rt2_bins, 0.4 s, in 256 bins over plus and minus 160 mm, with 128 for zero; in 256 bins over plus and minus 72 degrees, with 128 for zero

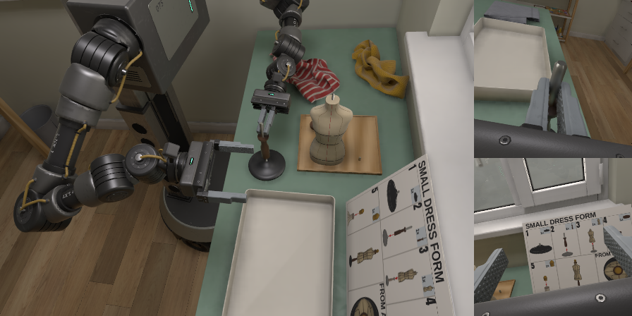R 461 -405 1161, 98 20 -7, 20 -98 4, 110. L 398 -134 960, -1 -97 -25, -100 1 -1, 11. Camera 657 -746 1745, -31 51 -80, 93 33 -14

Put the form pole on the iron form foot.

0 128 128 128 128 128 128 0 128 128 126 128 128 128 255
